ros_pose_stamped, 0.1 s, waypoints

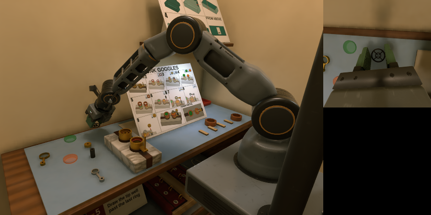R 639 268 922, 59 15 -79, 24 -97 -1, 36. Base. Camera -129 553 1291, 71 -60 -36, -64 -77 3
pose: {position: {x: 0.6386, y: 0.2682, z: 0.9219}, orientation: {x: -0.939, y: -0.111, z: -0.321, w: 0.043}}
gripper: {position: 0.0362}
base: {forward: 0.0000, left: 0.0000, turn_left: 0.000}

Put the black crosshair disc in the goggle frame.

pose: {position: {x: 0.5655, y: 0.2718, z: 0.9565}, orientation: {x: -0.898, y: -0.236, z: -0.351, w: 0.123}}
gripper: {position: 0.0322}
base: {forward: 0.0001, left: 0.0000, turn_left: -0.001}
